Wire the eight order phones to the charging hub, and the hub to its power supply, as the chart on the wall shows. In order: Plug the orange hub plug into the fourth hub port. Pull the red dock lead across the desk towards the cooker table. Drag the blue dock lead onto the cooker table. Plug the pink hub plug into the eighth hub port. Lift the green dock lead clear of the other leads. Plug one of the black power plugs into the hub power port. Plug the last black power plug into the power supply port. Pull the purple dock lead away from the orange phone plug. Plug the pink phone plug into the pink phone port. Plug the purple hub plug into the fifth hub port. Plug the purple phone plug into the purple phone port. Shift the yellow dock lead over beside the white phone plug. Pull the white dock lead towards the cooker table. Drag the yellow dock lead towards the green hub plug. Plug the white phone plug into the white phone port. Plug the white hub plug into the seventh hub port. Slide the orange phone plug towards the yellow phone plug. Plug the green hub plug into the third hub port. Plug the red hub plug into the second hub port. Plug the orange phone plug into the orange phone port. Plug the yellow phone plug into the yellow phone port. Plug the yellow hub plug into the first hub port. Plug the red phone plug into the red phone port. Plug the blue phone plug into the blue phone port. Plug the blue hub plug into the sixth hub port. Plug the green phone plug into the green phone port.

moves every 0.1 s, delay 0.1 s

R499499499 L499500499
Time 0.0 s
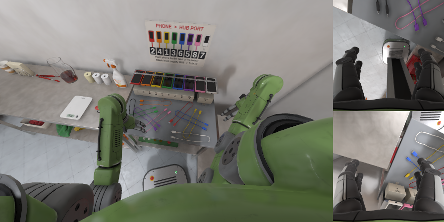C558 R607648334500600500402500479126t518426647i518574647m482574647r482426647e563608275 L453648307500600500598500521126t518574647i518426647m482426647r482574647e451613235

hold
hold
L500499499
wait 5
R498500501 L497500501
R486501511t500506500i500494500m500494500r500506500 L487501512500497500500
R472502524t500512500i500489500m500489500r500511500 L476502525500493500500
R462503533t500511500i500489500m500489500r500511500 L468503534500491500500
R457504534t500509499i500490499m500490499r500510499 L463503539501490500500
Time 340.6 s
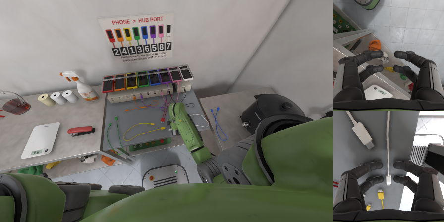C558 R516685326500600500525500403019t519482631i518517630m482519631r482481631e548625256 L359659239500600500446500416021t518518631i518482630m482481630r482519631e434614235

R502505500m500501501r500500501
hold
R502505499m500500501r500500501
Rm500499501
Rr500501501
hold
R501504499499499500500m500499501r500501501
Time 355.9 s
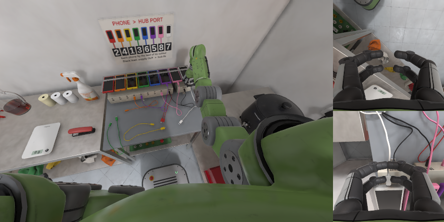C558 R546655405499600500402499479000t518493631i518503631m482511630r482487630e547597328 L359659239500600500446500416021t518518631i518482630m482481630r482519631e434614235

R499497505
R499497507
R499497506
R499496506
hold
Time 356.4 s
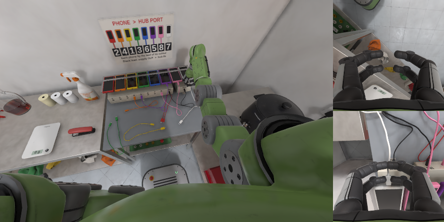C558 R546655406499600500402499479000t518493631i518503631m482511630r482488630e547596329 L359659239500600500446500416021t518518631i518482630m482481630r482519631e434614235

hold
hold
R499496507
R499496508
hold
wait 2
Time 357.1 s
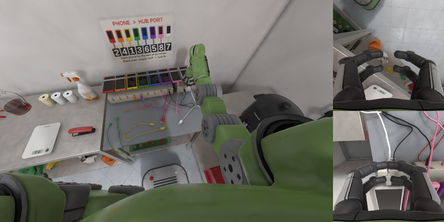C558 R546655406499600500402499480000t518493631i518503631m482511630r482488630e547595330 L359659239500600500446500416021t518518631i518482630m482481630r482519631e434614236

R500496503
R501496498i500467466
R500497497t500518484i500475477m500474479r500527479
Rt500502495i500495493m500491493r500511493
Rt500490500i500512500m500505500r500497500
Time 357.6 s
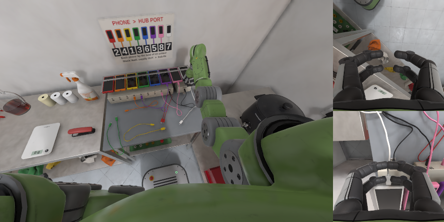C558 R546654404499600500402499479000t519493631i518503631m482511630r482488630e548597326 L359659238500600500446500416021t518518631i518482630m482481630r482519631e434614234

Rt500489500i500516500m500507500r500495500
Rm500508501r500494500
Ri500507501m500505501r500495500
Rt500500499m500501500r500499500
hold
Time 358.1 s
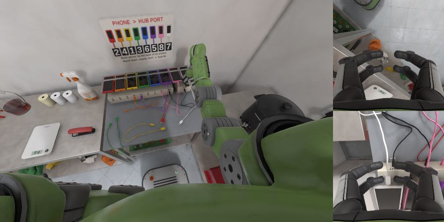C558 R546654404499600500402499479020t519482631i518518630m482519631r482481630e548597327 L359660238500600500446500416021t518518631i518482630m482481630r482519631e434614234

hold
R501499499
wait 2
R501497498
R501494495
R503488487
R504484479500499500500
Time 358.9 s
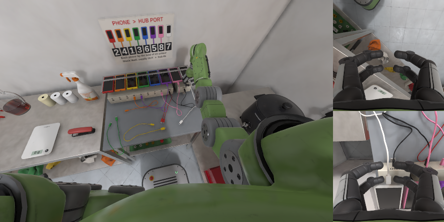C558 R546653404499600500402499479019t519483630i518518630m482518631r482482630e548597326 L359659238500600500446500416021t518518631i518482630m482481630r482519631e434614234

R504491468499495500500
R503501461499488500500t500498500i500502500m500501500r500498500
R499508463499476500500
R495511468499464500500
R493514471499458499500m500501500
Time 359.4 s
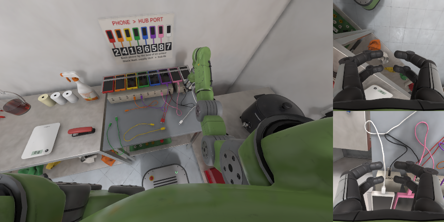C558 R547650388499600501408500461022t519481630i518519630m482519631r482481630e548606312 L359659238500600500446500416021t518518631i518482630m482481630r482519631e434614234

R492517471499457499500
R491517471499458500500
R492517471499458500500
R492517471499458500500
R492518471499458500500
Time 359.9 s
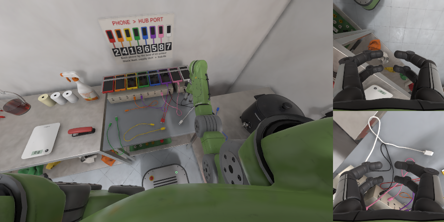C558 R543659373500600500463500407023t519481630i518520630m482519631r482480630e547612297 L359660238500600500446500416021t518518631i518482630m482481630r482519631e434614234

R492519471500458500500
R492519471500458500500
R492518471499458500500
R492518471499458500500
R492518472500460500500
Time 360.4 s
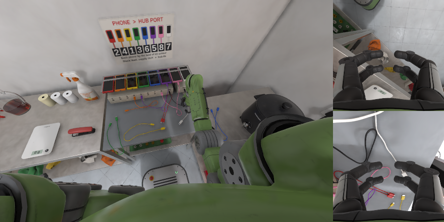C558 R538669358500600500539500408023t519481630i518520630m482519631r482480630e546617282 L359660239500600500446500416021t518518631i518482630m482481630r482519631e434614235

R493516475500465500500
R496509484499478500500
hold
R501500500500499501500
hold
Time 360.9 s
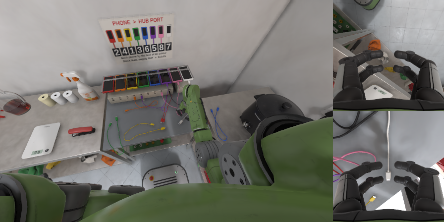C558 R535675348501600499579499438023t519481630i518520630m482519631r482480630e546619272 L359660239500600500446500416021t518518631i518482630m482481630r482519631e434614235

hold
R499509497500501500500
R497519494500502500500
R497524493500502500500
R497522494
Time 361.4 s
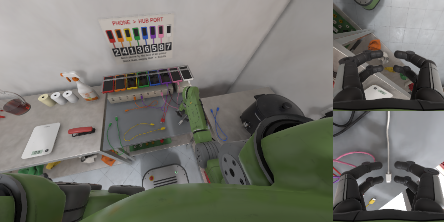C558 R535680347500600499578499437023t519481630i518520630m482519631r482480630e546621271 L359660239500600500446500416021t518518631i518482630m482481630r482519631e434614235

R497514494500501500500
R497506495
hold
R500500498
hold
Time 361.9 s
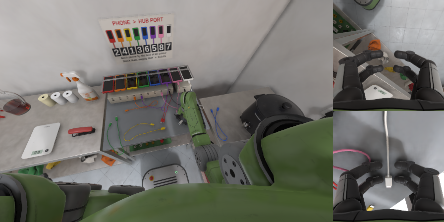C558 R533686345500600499577499436023t519481630i518520630m482519630r482481630e546623269 L359660239500600500446500416021t518518631i518482630m482481630r482519631e434614235

Rt500505500i500495500m500495500r500505500
hold
Rm500495500
Rt500503500i500495500m500495500r500505500
Ri500495500m500500501r500500501
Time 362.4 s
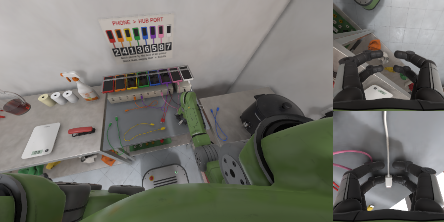C558 R533686345500600499577499436014t519486630i518515630m482515631r482485630e546623269 L359660239500600500446500416021t518518631i518482630m482481630r482519631e434614235

Rt500503500i500495500m500501500r500499500
Rt500503501i500495501r500499500
Rt500503501i500495501
Rt500504500i500495500
Rt500504500i500495500
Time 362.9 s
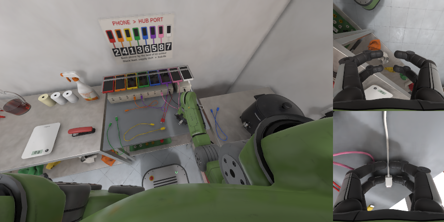C558 R533686345500600499577499436002t519490631i518507631m482516631r482484631e546623269 L359660239500600500446500416021t518518631i518482630m482481630r482519631e434614235

Rt500504500i500495500
Rt500504500i500494500
Rt500500499i500496499m500499500r500501500
Rt500509493i500484489m500485492r500515492
Rt500519484i500473475m500472480r500528480
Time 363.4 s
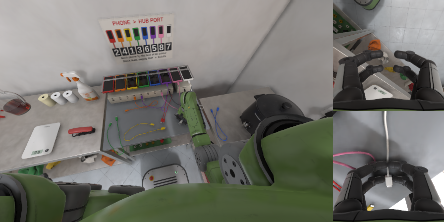C558 R533686345500600499577499436000t519491632i518505632m482515631r482485631e546623269 L359660239500600500446500416021t518518631i518482630m482481630r482519631e434614235

Rt500525478i500467464m500466470r500534470
Ri500467465m500467471
Ri500467466r500534471
Rm500467472
hold
R501501499
hold
R501497499
R501490499
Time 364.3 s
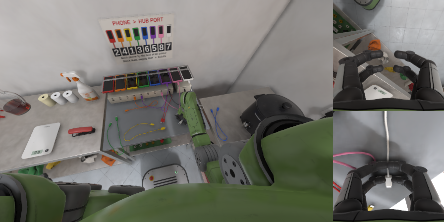C558 R533686345500600499577499436000t519493631i518504630m482513630r482486630e546623269 L359660239500600500446500416021t518518631i518482630m482481630r482519631e434614235

R501483500500502500500
R501479501501504500500
R501480501500508500500
R500486500500513500500
R500491499500517500500
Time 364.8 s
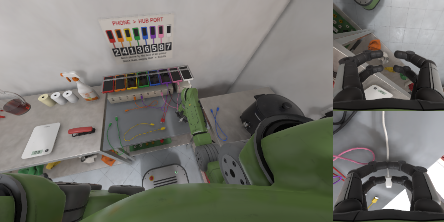C558 R533677345500600500571500429000t519493631i518504630m482513630r482486630e546621269 L359660239500600500446500416021t518518631i518482630m482481630r482519631e434614235

R500492499500518500500
R500492499499518500500
R500492499500518500500
R500492499500518500500
R499492498500517500500
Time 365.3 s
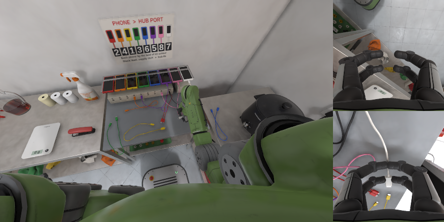C558 R533673345500600500544500410000t519493631i518504630m482513630r482486630e546620270 L359660239500600500446500416021t518518631i518482630m482481630r482519631e434614235

R499494499500513500500
R500497499500507500500i500468467
hold
R501500499
hold
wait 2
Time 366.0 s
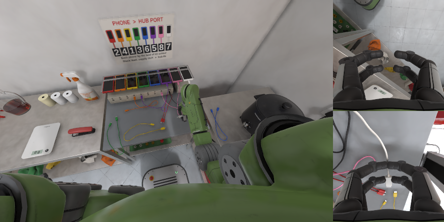C558 R532671344500600500529499404000t519493631i518504630m482513630r482486630e546621270 L359660239500600500446500416021t518518631i518482630m482481630r482519631e434614235

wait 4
B501503500
B506512500
B513526500
B519538500
B522546500
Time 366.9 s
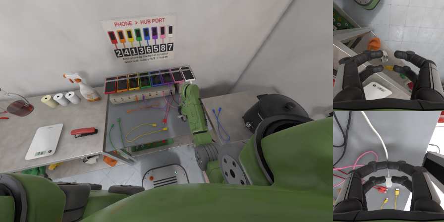C558 R531671345499600500529500404000t519493631i518504630m482513630r482486630e544621270 L358658239499600500446500416021t518518631i518482630m482481630r482519631e433614235

B523547500
B521542500
B515530500
B507515500
hold
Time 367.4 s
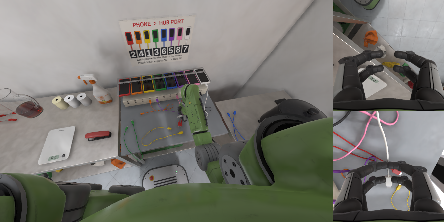C558 R534671344501600499529499404000t519493631i518504630m482513630r482486630e550620269 L361661238501600500446500416021t518518631i518482630m482481630r482519631e439614234

hold
hold
hold
hold
hold
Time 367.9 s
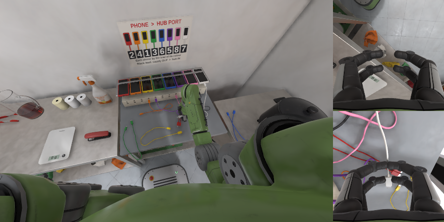C558 R532671345500600500529500404000t519493631i518504630m482513630r482486630e545621270 L359659239500600500446500416021t518518631i518482630m482481630r482519631e433614235

hold
hold
hold
hold
hold
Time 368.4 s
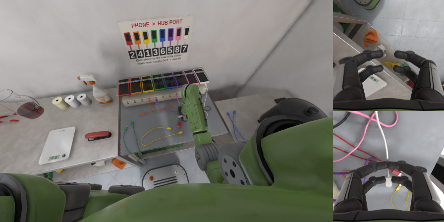C558 R532671344500600500529500404000t519493631i518503630m482513630r482486630e545621270 L359659239500600500446500416021t518518631i518482630m482481630r482519631e434614235

hold
R494491503500508500500
R488484507500518500500
R484483511500529500500
R482486512500536500500
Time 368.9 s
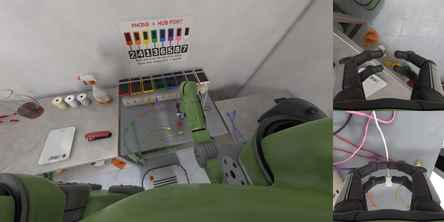C558 R529667347500600500511500401000t519493631i518503630m482513630r482486630e545620272 L359660239500600500446500416021t518518631i518482630m482481630r482519631e434614235

R481486515501540500500m500467471
R481485518501541501500
R484483521500541501500
R487481523500541501500
R490479525500541500500e491487528
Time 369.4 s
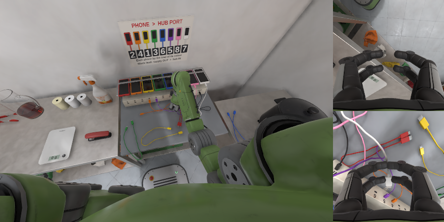C558 R519659357500600500440500420000t519493631i518503630m482513630r482486630e540618284 L359660239500600500446500416021t518518631i518482630m482481630r482519631e434614235

R492480526501541500500e492481527 Le500500500
R493486525501540500500e493486525
R494496522501535501500e494494521
R496514518501521501500
R498531514501508500500
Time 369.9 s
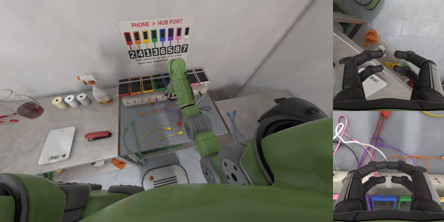C558 R514653370500600500403500477000t519493631i518503629m482513630r482486630e536611298 L359659239500600500446500416021t518518631i518482630m482481630r482519631e434615234

R499540510
R500541507
R500539505
R500534504
R500521502
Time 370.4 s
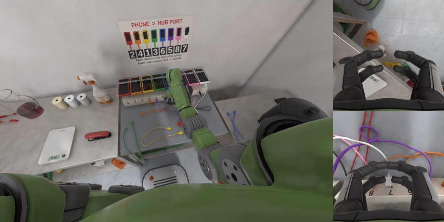C558 R513674375501600499402501480000t519493631i518503630m482513630r482486630e535619301 L359659238500600500446500416021t518518631i518482630m482481630r482519631e434614234

hold
hold
hold
hold
hold
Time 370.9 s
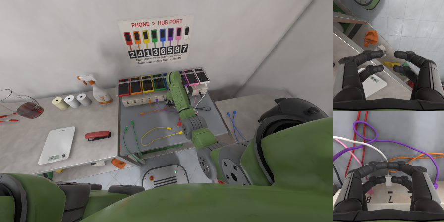C558 R513677375500600501402500480000t519493631i518503630m482513630r482486630e535621301 L359659238500600500446500416021t518518631i518482630m482481630r482519631e434615235

R502500500
hold
hold
hold
R498500506
R495500512
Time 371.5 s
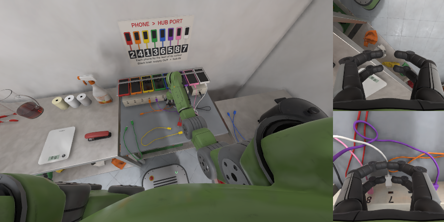C558 R513677376500600500402500480000t519493631i518503630m482513630r482486630e535621301 L359659238500600500446500416021t518518631i518482630m482481630r482519631e434614234

R495499513
R498499509
R499498507
R500497507
R500497510
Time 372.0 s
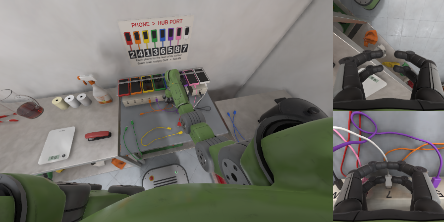C558 R511677381500600500402500480000t519493631i518503630m482513630r482486630e533618307 L359659239500600500446500416021t518518631i518482630m482481630r482519631e434615235

R499496512
R500496511
hold
hold
R501497502
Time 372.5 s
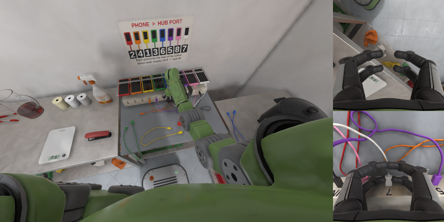C558 R511677383500600500402500480000t519493631i518503630m482513630r482486630e532617310 L359659239500600500446500416021t518518631i518482630m482481630r482519631e434615235

R502497498t499523479i500469469m500467472
Rt499516486i500477479m500474480r500527480
R502498498t500501495i500498494m500491494r500510493
Rt500489500i500515500m500504500r500496500
Rt500488501i500518501m500507500r500494500
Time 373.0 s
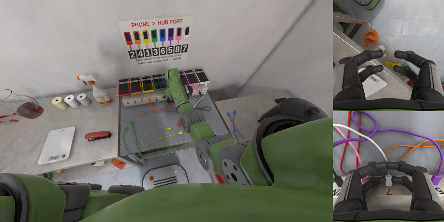C558 R511677382500600500402500480000t519491629i518503628m482514630r482487630e533618307 L359659238500600500446500416021t518518631i518482630m482481630r482519631e434614234

Rt500489502i500517504m500507501r500493501
Rt500496500i500507502
Rm500501501r500499501
Rr500499500
Rm500499500
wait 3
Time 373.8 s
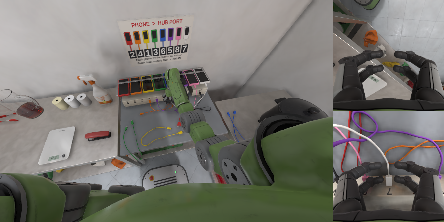C558 R511677382500600501402501480024t518480630i518520631m482520631r482481630e533618308 L359659238500600500446500416021t518518631i518482630m482481630r482519631e434614234

R501497498
R501494496
R502486492
R504478486r500501500
R504466483
R504457482499500500500
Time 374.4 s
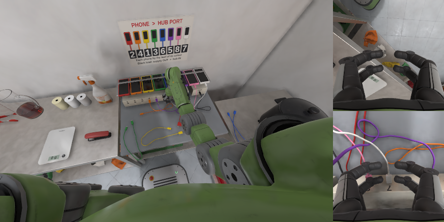C558 R512671379500600501402500480024t518480630i518520631m482520631r482480630e534618304 L359659238500600500446500416021t518518631i518482630m482481630r482519631e434614234

R501453482
R496455481499496500500t500502500i500498500m500498500r500502500
R484469484499482500500t500504498i500493497m500493497r500506497
R471485487499467499500t500502500i500498500m500498500r500501500
R463501489499459499500t500504498i500493497m500493497r500507497
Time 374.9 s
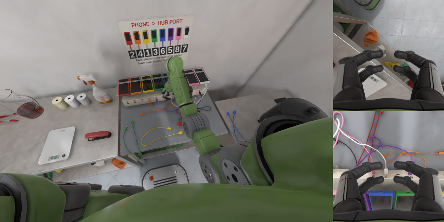C558 R509650370500600501405500469020t518482630i518518630m482517630r482483630e533610299 L359659239500600500446500416021t518518631i518482630m482481630r482519631e434614235

R460512490499458500500t500500501i500502501m500502501r500498502
R459520491499459500500t500499501
R459524491500459501500
R459526490500458501500m500502501
R459526490501458501500
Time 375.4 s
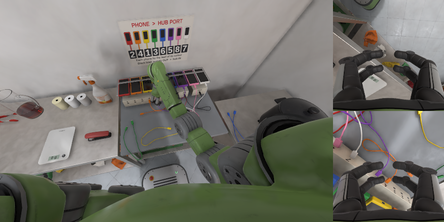C558 R488657365501600500453500412018t518483630i518517630m482517630r482483630e524610299 L359659238500600500446500416021t518518631i518482630m482481630r482519631e435614234

R460525490501459501500
R462526491501460501500
R471526493501470501500
R480524495500481502500e490501501
R491515497500491502500
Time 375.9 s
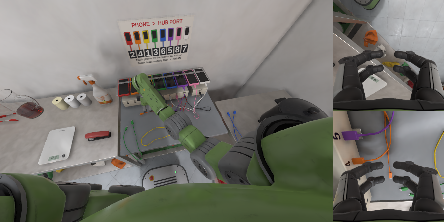C558 R468671360501600500523500403019t518483630i518517630m482517631r482483631e514611299 L360659238500600500446500416021t518518631i518482630m482481630r482519631e435615235

R498504499
hold
hold
R499510498
R496521497
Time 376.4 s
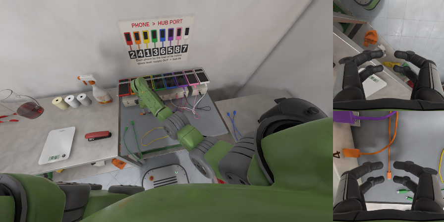C558 R465675360500600500531500405019t518483630i518517630m482517631r482483631e513611299 L360659238500600500446500416021t518518631i518482630m482481630r482519631e435615235

R494524496
R493520496
R494513497
R496505497t500503500i500498500m500497500r500503500
Rt500506500i500496500m500495500r500505500
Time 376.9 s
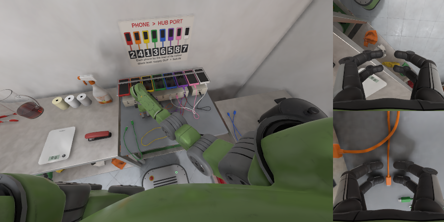C558 R461686358500600499530499405019t518483630i518517630m482517631r482483631e511614300 L360660238500600500446500416021t518518631i518482630m482481630r482519631e435615234

R501500499i500495500r500505500
Ri500495500m500495500r500505500
Rt500503500i500495500m500498500r500502500
Ri500495500m500501500r500499500
Rt500503500i500495500m500501500r500499500
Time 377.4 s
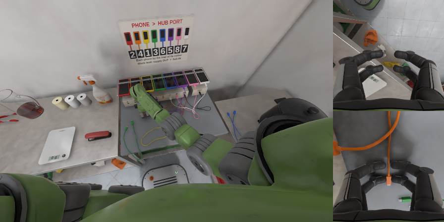C558 R461686358500600500530500405007t518489630i518511630m482513631r482487631e510614300 L360660239500600500446500416021t518518631i518482630m482481630r482519631e435615235

Rt500504500i500495500
R501500499i500495500
Rt500504500i500495500
Rt500504500i500495500
Rt500504497i500493496m500493497r500507497
